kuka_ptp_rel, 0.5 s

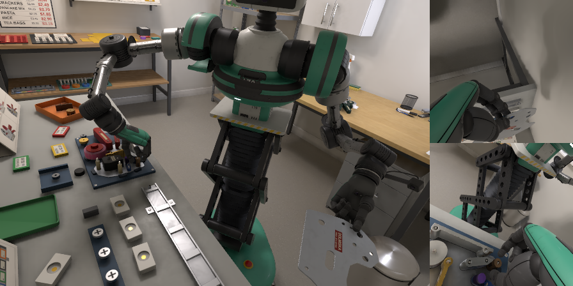R joints 63 71 -75 105 112 -87 -106, 335 -271 35, -1 -1 -100, -71 70 0, 12, tips 15 28 124, 15 66 125, 7 43 74, -10 40 66, -21 40 59. L joints -23 16 31 134 55 -60 165, 431 349 127, 98 -16 9, -6 19 98, 0, tips 15 -42 124, 24 -53 125, 7 -53 125, -10 -43 56, -22 -42 51. Torso joints 302. Base. Camera 915 179 537, -82 -27 -51, -37 92 10

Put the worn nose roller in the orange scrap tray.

R: PTP_REL {A1 -0.42, A2 -0.58, A3 -0.15, A4 -0.70, A5 -0.38, A6 0.35, A7 -0.32}
R: GRIP(4.5)
R: SET_thumb({thumb_x -0.1, thumb_y 6.2, thumb_z 0.0})
R: SET_index({index_x 0.2, index_y -7.3, index_z 0.0})
